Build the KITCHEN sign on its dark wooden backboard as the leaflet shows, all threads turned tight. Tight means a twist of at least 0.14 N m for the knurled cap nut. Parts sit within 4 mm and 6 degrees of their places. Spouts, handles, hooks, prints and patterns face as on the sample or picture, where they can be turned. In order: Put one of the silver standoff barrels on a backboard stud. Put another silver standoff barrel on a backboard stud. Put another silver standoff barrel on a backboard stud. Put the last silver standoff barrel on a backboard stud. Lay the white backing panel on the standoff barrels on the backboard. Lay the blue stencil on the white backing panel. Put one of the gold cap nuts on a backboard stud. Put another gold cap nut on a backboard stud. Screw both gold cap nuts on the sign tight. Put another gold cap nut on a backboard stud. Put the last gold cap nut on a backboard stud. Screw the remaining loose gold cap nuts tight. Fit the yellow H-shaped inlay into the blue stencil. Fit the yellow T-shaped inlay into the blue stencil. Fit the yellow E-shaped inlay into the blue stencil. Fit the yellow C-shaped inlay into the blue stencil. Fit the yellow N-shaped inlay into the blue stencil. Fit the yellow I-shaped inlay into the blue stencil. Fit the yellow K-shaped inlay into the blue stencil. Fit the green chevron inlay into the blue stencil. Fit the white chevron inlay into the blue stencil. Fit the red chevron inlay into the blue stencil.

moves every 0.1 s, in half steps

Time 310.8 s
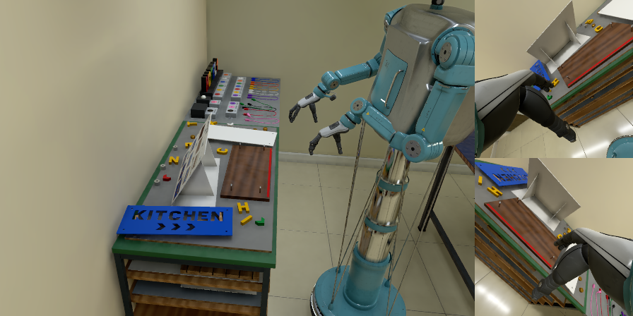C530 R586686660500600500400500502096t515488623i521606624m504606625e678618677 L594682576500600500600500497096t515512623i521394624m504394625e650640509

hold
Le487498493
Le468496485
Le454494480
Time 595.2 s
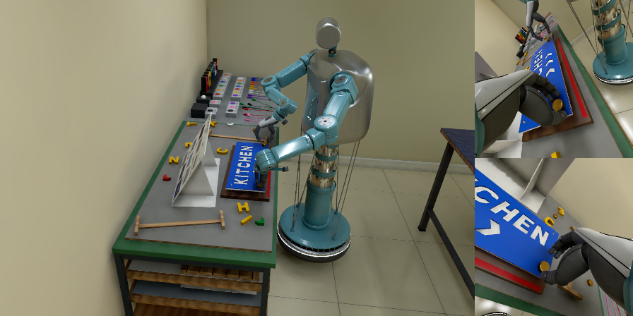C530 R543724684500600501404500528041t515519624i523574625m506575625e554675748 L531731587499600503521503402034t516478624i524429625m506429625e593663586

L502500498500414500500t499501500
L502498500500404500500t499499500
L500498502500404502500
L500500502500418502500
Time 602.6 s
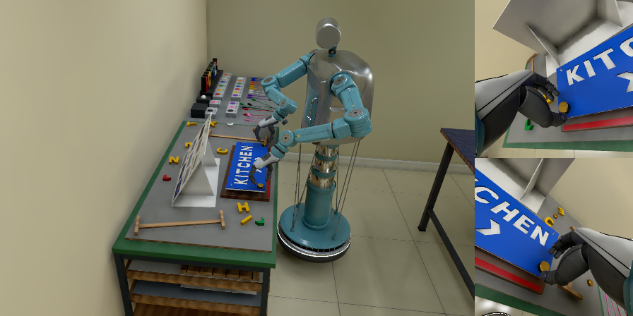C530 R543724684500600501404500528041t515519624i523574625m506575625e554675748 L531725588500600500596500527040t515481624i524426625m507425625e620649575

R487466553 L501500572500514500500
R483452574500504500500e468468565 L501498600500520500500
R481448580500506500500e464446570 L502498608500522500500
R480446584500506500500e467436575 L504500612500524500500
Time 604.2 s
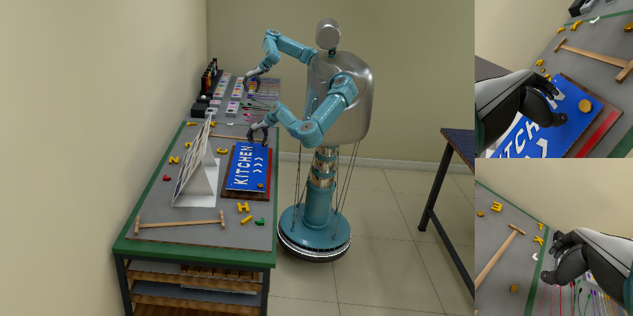C530 R527679753500600500409500541041t515519624i523574625m506575625e558625813 L533724679501600499593499464042t515482624i524424625m507424625e580674599

R479448578500506500500 L502498612502524500500
R484456570 L504500612500524500500e449514581
R487464557502504500500 L502498612500522500500e452508585
R493478533 L500498612500522502500e456508588
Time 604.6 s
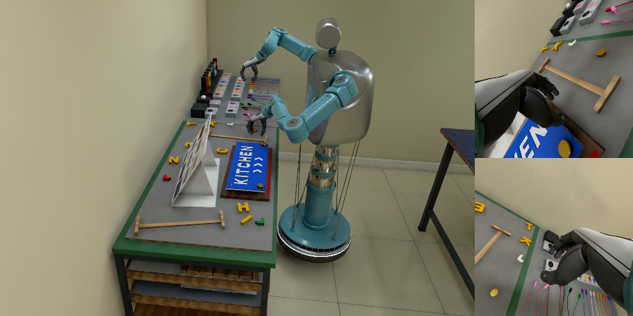C530 R524671765500600500410500544041t515519624i523574625m506575625e568623825 L534724700500600499587499450042t515482624i524424625m507424625e569678616

L502502612502522500500e462510588
R498500500 L502500612502524500500e466504592
L502498612502524500500e471500593
L504498612500522502500e477496595
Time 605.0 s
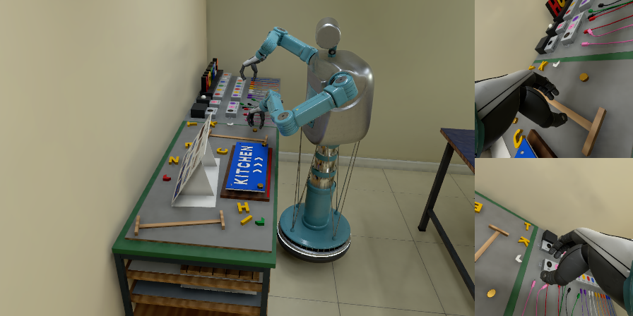C530 R524670767500600500410500544041t515519624i523574625m506575625e569624825 L534724727501600499576499435042t515482624i524424625m507424625e562679636

L504502610500522502500
L502512608502522500500
L501524600502522500500
L503542570502520500500
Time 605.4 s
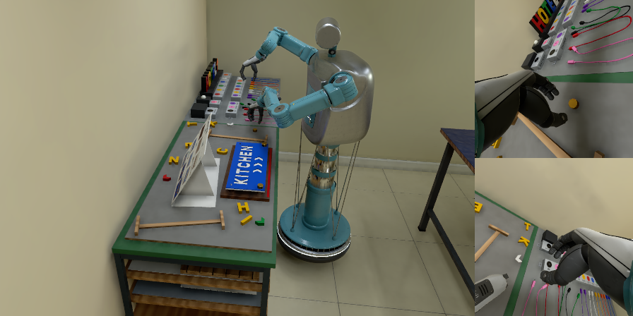C530 R524670767500600500410500544041t515519624i523574625m506575625e569624825 L535727749500600499565499424042t515482624i524424625m507424625e560679656

L502552538500516502500
L499540514
hold
L500502500502500500500
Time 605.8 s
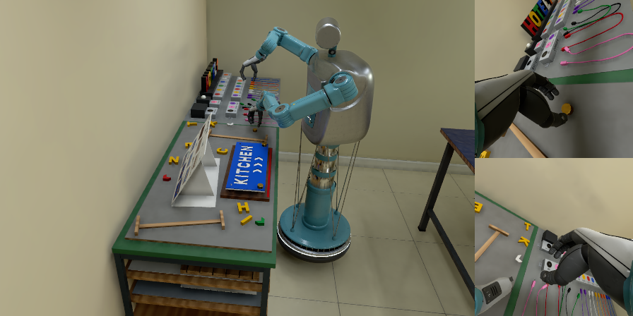C530 R524670767500600500410500544041t515519624i523574625m506575625e569624825 L535734752500600499560500420042t515482624i524424625m507424625e562681661

hold
hold
L500522498t500496500i500505500m500505500
L498540498
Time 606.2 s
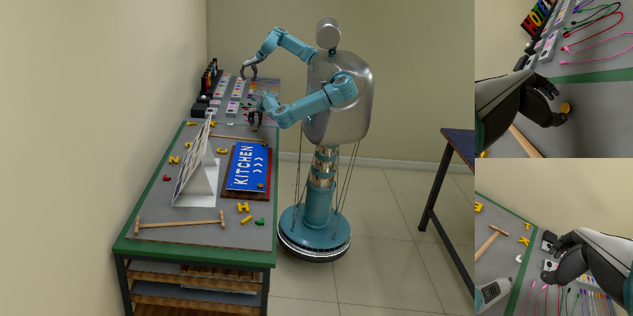C530 R524670767500600500410500544041t515519624i523574625m506575625e569624825 L535737752500600500561500420038t515480624i524426625m507427625e562682661

L500544500t500496500i500505500m500505500
L500534500t500497500i500505500m500505500e507508505
L500522500t500497500i500505500m500505500
Lt500497500i500505500m500505500
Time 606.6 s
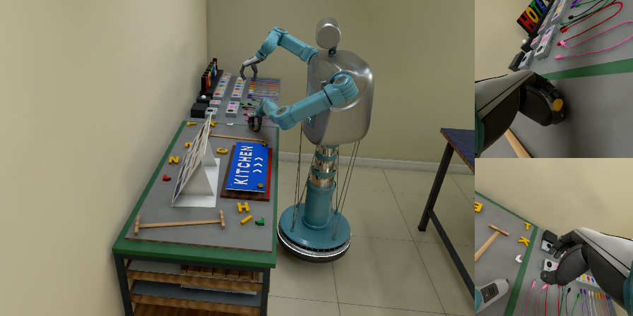C530 R524670767500600500410500544041t515519624i523574625m506575625e569623825 L535743752500600500560500420028t515476624i524433625m507433625e564684661

Lt500497500i500505500m500505500
Lt500497500i500505500m500505500
Lt500497500i500505500m500505500
Lt500501500i500503500m500501500
